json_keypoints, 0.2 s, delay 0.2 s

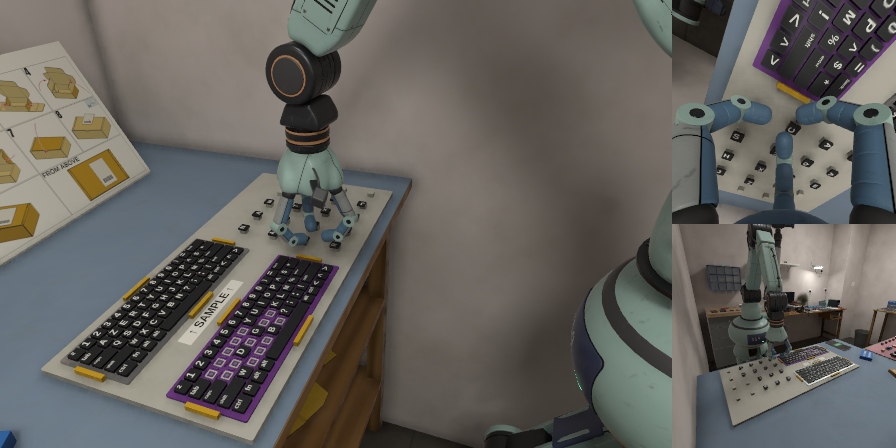R 433 -48 38, 0 0 -100, 100 2 0, 26, tips 0 -21 132, 18 11 133, -18 11 133. Base. Camera 180 513 435, 31 -80 -52, -94 -35 -2
{"arm": {"points": [433.4, -48.2, 158.1, 410.2, -48.1, 38.1, 456.6, -47.4, 38.1], "thumb": [0.0, -21.4, 132.2], "index": [18.0, 10.6, 132.5], "middle": [-18.3, 10.8, 132.6]}, "base": [0.0, 0.0, 0.000]}

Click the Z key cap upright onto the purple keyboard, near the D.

{"arm": {"points": [454.6, -171.4, 158.2, 431.3, -171.5, 38.2, 478.4, -171.0, 38.3], "thumb": [0.0, -21.5, 132.1], "index": [18.1, 11.0, 133.0], "middle": [-18.2, 10.9, 132.7]}}
